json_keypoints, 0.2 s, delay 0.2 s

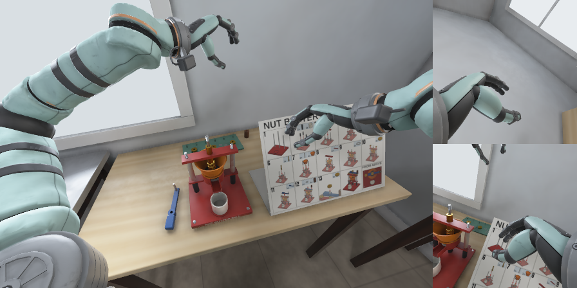R 490 23 1109, -11 49 -86, 85 49 18, 26, tips 13 20 105, 20 59 105, 6 59 105. L 550 214 1274, 71 -26 -66, -62 23 -75, 48, tips 13 -9 105, 20 -69 105, 5 -69 105. Base. Head 28 29. Camera 174 44 1323, 66 41 -63, 46 -88 -9
{"right": {"points": [502.9, -36.0, 1212.5, 470.5, 11.9, 1104.8, 510.0, 34.6, 1113.0], "thumb": [13.0, 19.7, 104.6], "index": [20.4, 58.7, 105.3], "middle": [5.8, 58.6, 105.2]}, "left": {"points": [465.6, 245.6, 1353.3, 529.2, 222.2, 1248.6, 571.3, 206.4, 1299.8], "thumb": [12.5, -8.6, 104.8], "index": [20.2, -69.5, 105.4], "middle": [5.0, -69.3, 105.1]}, "base": [0.0, 0.0, 0.000], "head": [0.489, 0.511]}

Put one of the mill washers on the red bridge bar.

{"right": {"points": [502.6, -36.0, 1212.2, 470.1, 11.9, 1104.5, 509.5, 34.6, 1112.7], "thumb": [13.0, 19.8, 104.6], "middle": [5.8, 58.0, 105.2]}, "left": {"points": [466.8, 251.3, 1331.2, 512.7, 238.4, 1216.0, 564.1, 223.6, 1258.3], "thumb": [12.6, -8.7, 104.8], "index": [20.2, -69.6, 105.4], "middle": [5.0, -69.4, 105.1]}, "base": [0.0, 0.2, 0.000], "head": [0.488, 0.512]}
